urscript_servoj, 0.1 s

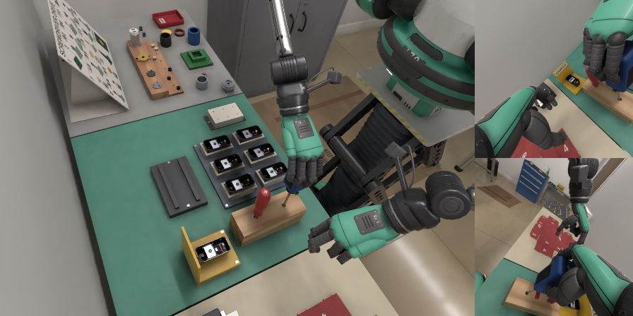R joints 104 30 -114 106 112 -28 -20, 408 75 1015, -3 12 -99, 13 98 12, 36, tips 11 22 123, 22 71 126, 4 74 126, -13 66 122, -27 67 109. L joints 111 80 -121 129 59 -48 46, 444 237 1011, -1 -3 -100, -97 26 0, 54, tips 15 -12 124, 23 -81 125, 6 -81 126, -10 -40 66, -21 -40 59. Torso joints 346. Base. Camera 775 337 1584, -35 -49 -80, -89 45 11
servoj([1.8074, 0.5169, -1.9884, 1.8551, 1.9500, -0.4826, -0.3536]) # right
rq_move(160) # right
set_thumb([0.011, 0.022, 0.123]) # right
set_index([0.022, 0.071, 0.126]) # right
set_middle([0.004, 0.074, 0.126]) # right
set_ring([-0.013, 0.066, 0.122]) # right
set_little([-0.027, 0.067, 0.109]) # right
servoj([1.9291, 1.3957, -2.1063, 2.2450, 1.0338, -0.8349, 0.7979]) # left
rq_move(112) # left
set_thumb([0.015, -0.012, 0.124]) # left
set_index([0.023, -0.081, 0.125]) # left
set_middle([0.006, -0.081, 0.126]) # left
set_ring([-0.010, -0.040, 0.066]) # left
set_little([-0.021, -0.040, 0.059]) # left
set_torso([0.346])
set_base([0.000, 0.000, 0.0000])

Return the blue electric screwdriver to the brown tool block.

servoj([1.7721, 0.4956, -2.0276, 1.8246, 1.9521, -0.4354, -0.3895]) # right
rq_move(200) # right
set_thumb([0.016, 0.062, 0.107]) # right
set_index([0.020, 0.047, 0.117]) # right
set_middle([0.004, 0.059, 0.121]) # right
set_ring([-0.012, 0.062, 0.120]) # right
servoj([1.9325, 1.3933, -2.1037, 2.2395, 1.0445, -0.8360, 0.7907]) # left
set_little([-0.021, -0.040, 0.060]) # left
set_torso([0.344])
set_base([0.000, 0.000, 0.0001])
